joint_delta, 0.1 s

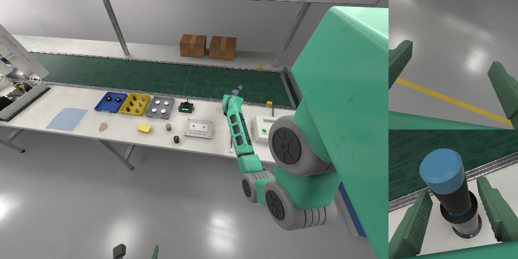R joints 74 -33 44 91 134 59 18, 62 -780 147, -15 -84 -52, -98 17 1, 60. L joints -16 -40 66 80 57 -113 155, 389 40 114, 12 -38 -92, -98 -17 -6, 104. Torso joints 317. Base. Camera 211 -71 749, 9 -57 -82, -99 -15 0

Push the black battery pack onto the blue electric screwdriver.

R500500500500500500500500 B500500500
